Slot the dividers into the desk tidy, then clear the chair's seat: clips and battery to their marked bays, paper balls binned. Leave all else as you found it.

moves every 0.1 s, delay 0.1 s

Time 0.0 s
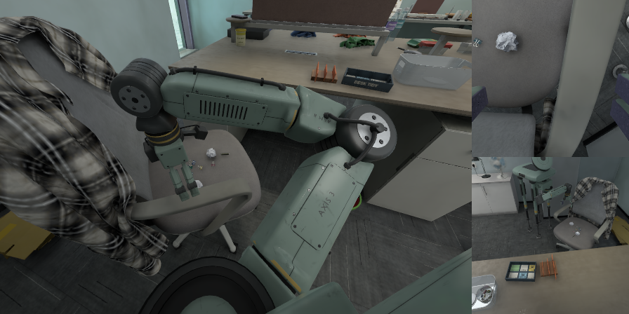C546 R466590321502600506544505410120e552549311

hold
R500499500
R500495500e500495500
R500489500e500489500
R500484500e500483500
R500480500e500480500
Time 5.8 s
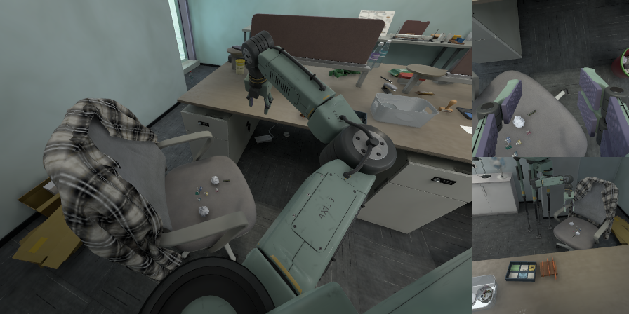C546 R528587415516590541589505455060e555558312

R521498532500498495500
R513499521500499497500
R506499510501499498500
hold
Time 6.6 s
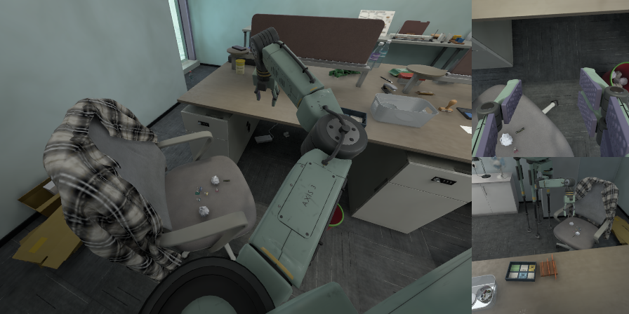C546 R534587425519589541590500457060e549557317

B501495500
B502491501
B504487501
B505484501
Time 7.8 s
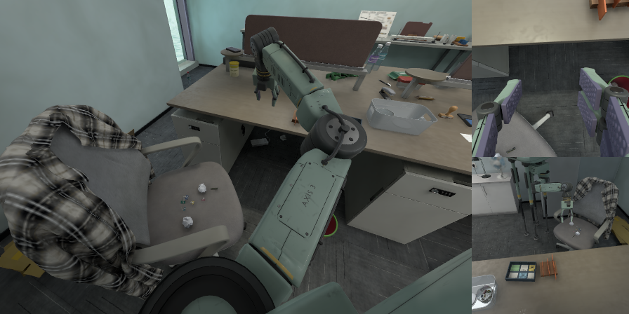C546 R534586425519589541590500457060e549557317

B512459503
B512457503
B512456503
B512455503
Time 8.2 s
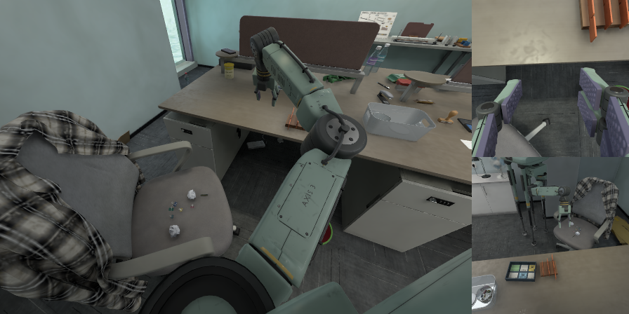C546 R534587425519589541590500457060e549557317

B513455504
B513455504
B513454504
B513454503
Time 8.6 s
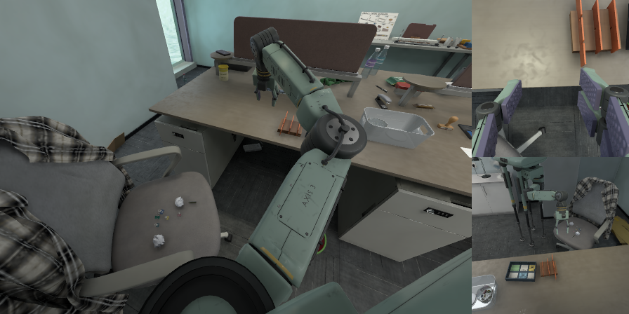C546 R534587425519589541590500457060e549557317

B513455503
B513456503
B512457503
B512458503
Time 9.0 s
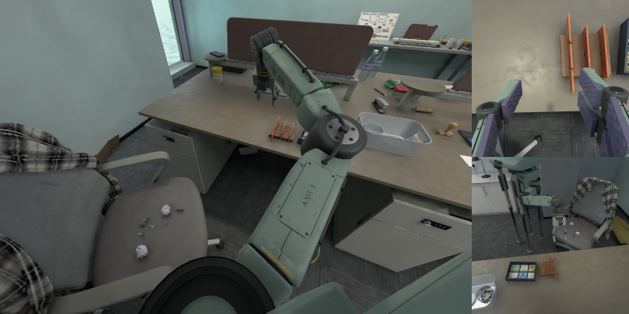C546 R534587425519589541590500457060e549557317

B511459503
B511462503
B510465503
B510467503
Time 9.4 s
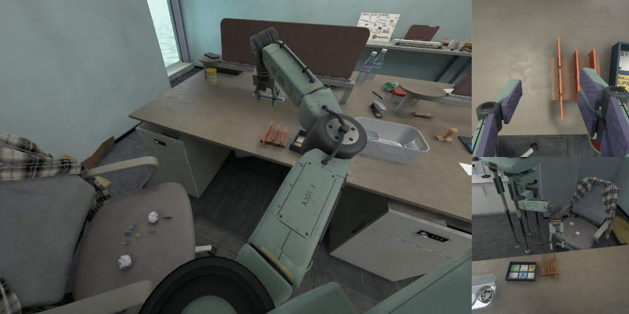C546 R534587425519589541590500457060e548557316

B509469502
B508473502
B506477502
B505479502
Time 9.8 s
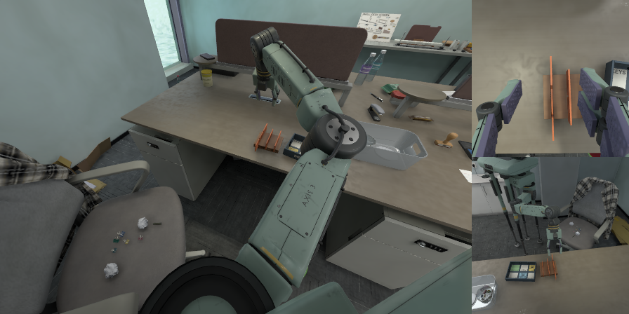C546 R534587425519589541590500457060e548557316

B505483501
B504486501
B503490501
B502494501
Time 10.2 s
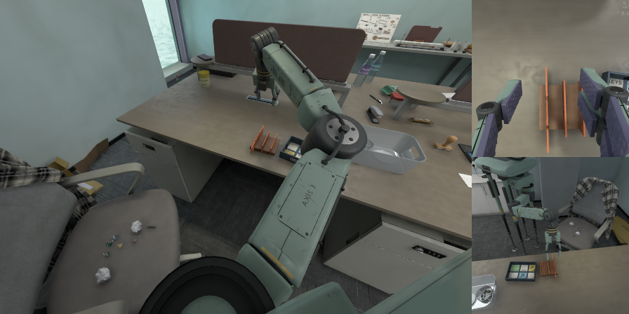C546 R534587425519589541590500457060e549557317

hold
hold
hold
hold
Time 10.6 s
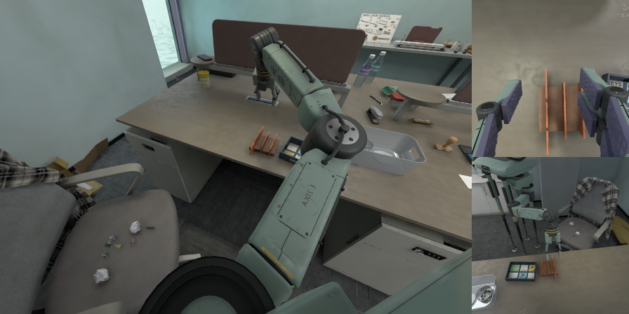C546 R534586425519589541590500457060e549557317

hold
hold
R499506499500500500468
R497514497
R495527495500499500500
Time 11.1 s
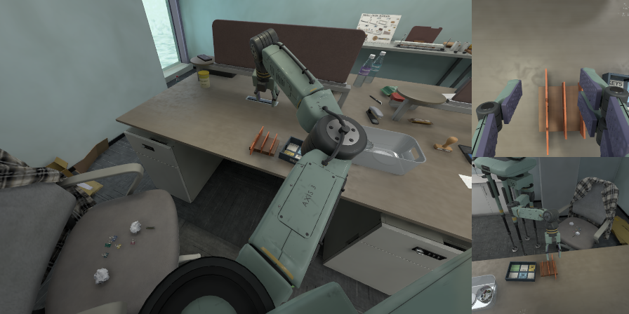C546 R534589424519589541590500457056e550559317

R492536493
R492541491500499500500e513519493
R492540491500498500500e512518493
R494531493e507514497
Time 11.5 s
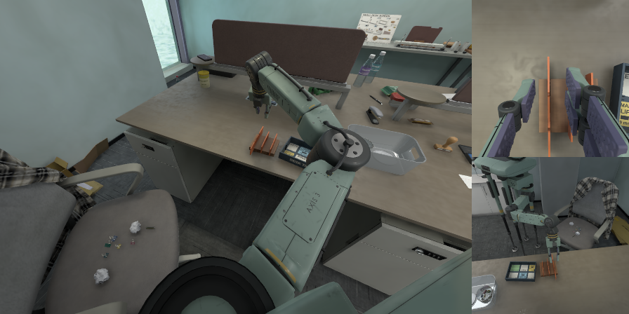C546 R530607420519589542591500460028e555567314

R496520496
R498510498
hold
hold
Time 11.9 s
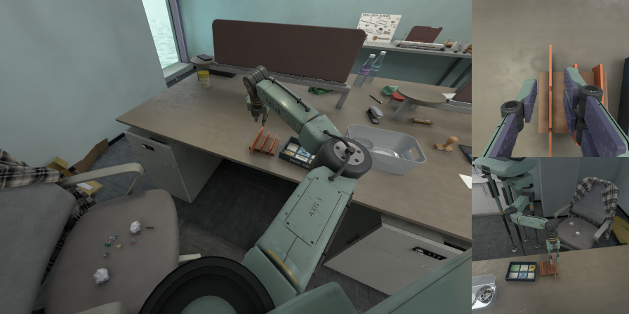C546 R529610420518589542591500460028e556569313

R499505498499500500490
R498513496
R497524493
R497531491
R496533492
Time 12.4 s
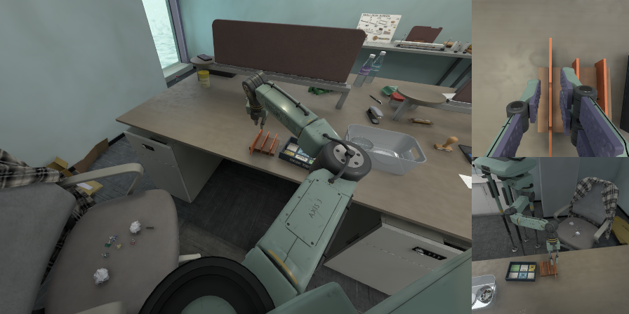C546 R528617418518589541591500460018e558574312

R497529495e506511496
R499524497
R500519499
R500515500
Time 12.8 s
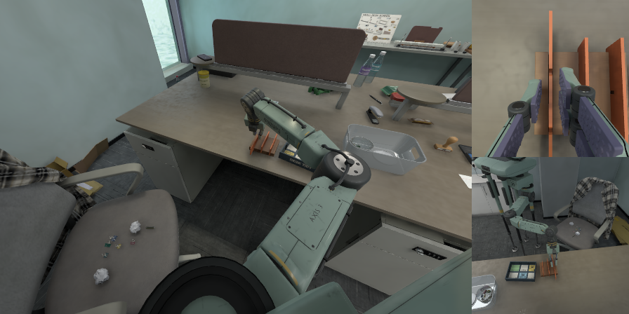C546 R527630416519589541591500460018e559579311

R500509500
R500503500
hold
hold
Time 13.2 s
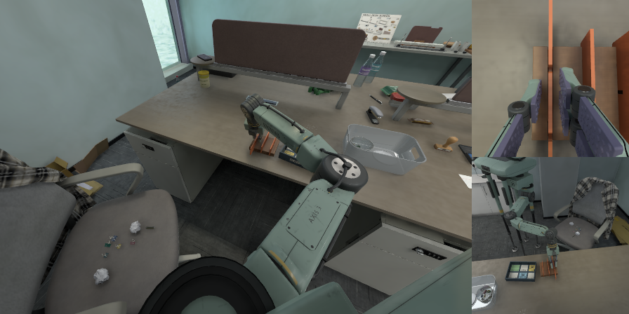C546 R527632416518589541591500460018e559580311

R500500500500500500482
hold
hold
hold
hold
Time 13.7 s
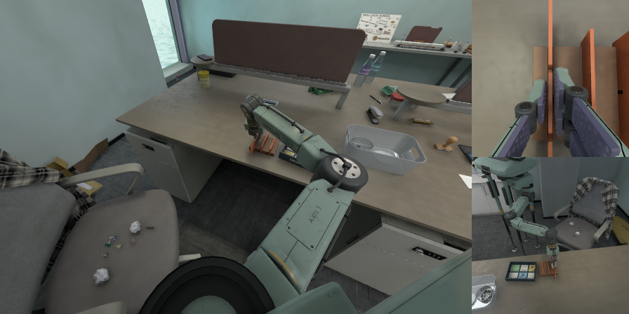C546 R527632416518589541591500460003e559580311

hold
hold
hold
hold
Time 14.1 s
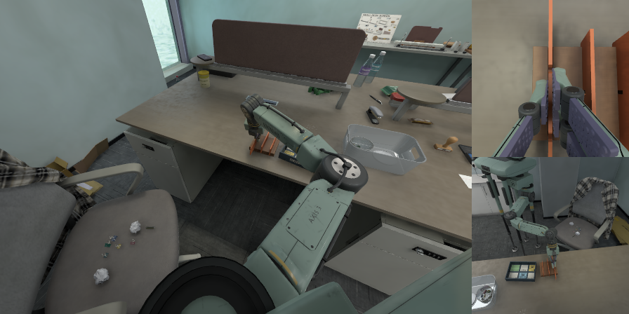C546 R527632416518589541591500460003e559580311

hold
R500496500
R500491500
R500479500
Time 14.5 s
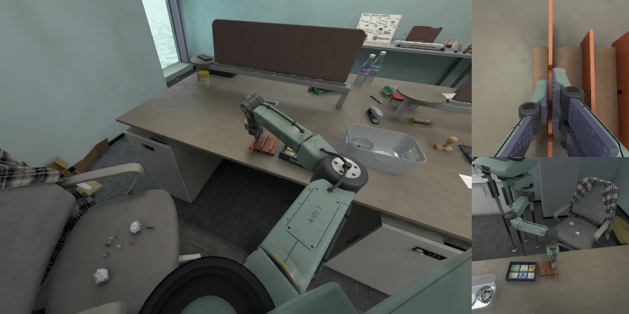C546 R527631416518589541591500460003e559579311

R500469500
R502463499500501500500
R505462498500504500500
R510473496500509500500e500482498
